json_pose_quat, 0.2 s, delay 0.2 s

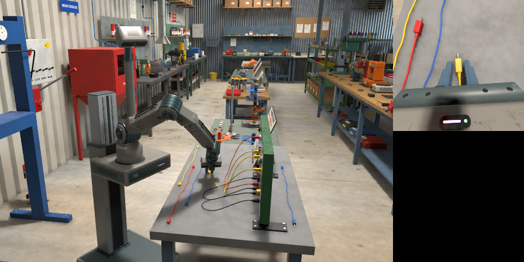R 390 298 16, -40 42 -82, 72 69 0, 22. Base. Camera 1415 -1191 773, -58 77 -28, 80 60 0
{"arm": {"position": [0.390, 0.298, 0.016], "rotation": [0.278, -0.374, -0.877, -0.120], "gripper": 0.022}, "base": [0.000, 0.000, 0.000]}

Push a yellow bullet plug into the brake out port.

{"arm": {"position": [0.390, 0.298, 0.014], "gripper": 0.000}}
